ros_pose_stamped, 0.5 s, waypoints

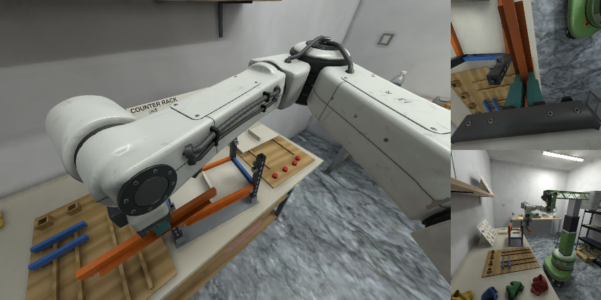R 692 173 266, 0 1 -100, -100 0 0, 11. Base. Head -37 43. Camera 508 145 593, 58 -44 -68, -60 -80 0
pose: {position: {x: 0.6923, y: 0.1728, z: 0.2657}, orientation: {x: -0.707, y: 0.707, z: 0.004, w: 0.004}}
gripper: {position: 0.0114}
base: {forward: 0.0000, left: 0.0000, turn_left: 0.000}
head: {pan: -0.649, tilt: 0.750}

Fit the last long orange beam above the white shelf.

pose: {position: {x: 0.7188, y: 0.0280, z: 0.3207}, orientation: {x: -0.671, y: 0.741, z: 0.010, w: 0.011}}
gripper: {position: 0.0000}
base: {forward: 0.0000, left: -0.0001, turn_left: 0.000}
head: {pan: -0.650, tilt: 0.747}
